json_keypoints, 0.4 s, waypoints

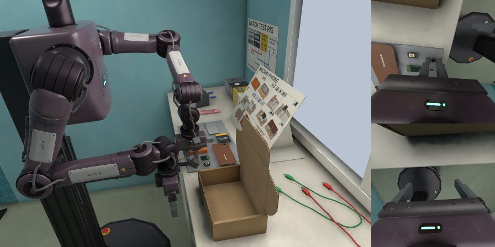R 292 -186 753, 0 0 -100, 0 -100 0, 110. L 393 -39 789, 0 0 -100, -100 2 0, 17. Base. Camera 276 -855 1395, 11 88 -47, 98 -17 -8
{"right": {"points": [292.2, -185.6, 873.0, 292.0, -120.6, 753.0, 292.0, -250.6, 753.0]}, "left": {"points": [392.9, -39.8, 909.1, 374.5, -39.1, 789.1, 411.5, -39.9, 789.1]}, "base": [0.0, 0.0, 0.000]}

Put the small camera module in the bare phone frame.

{"right": {"points": [292.2, -185.7, 873.0, 292.0, -120.7, 753.0, 292.0, -250.7, 753.0]}, "left": {"points": [392.8, -40.1, 908.8, 378.4, -39.4, 788.8, 407.4, -40.0, 788.8]}, "base": [-0.1, 0.1, 0.000]}
